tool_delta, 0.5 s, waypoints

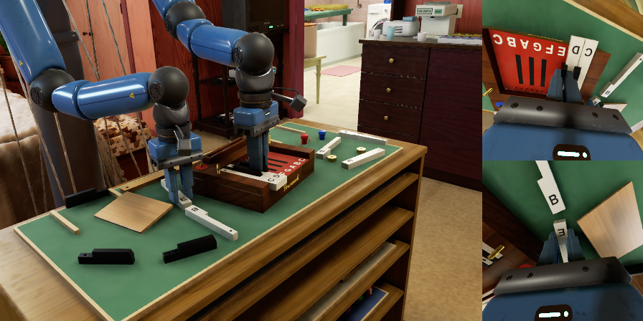R -142 389 775, 0 100 0, -86 0 -52, 20. L 21 340 808, 1 100 -1, -57 0 -82, 9. Base. Camera 423, -2 38 92, 100 5 0

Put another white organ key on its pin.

R500500500500500500480 L500500501500499500515 B500500500
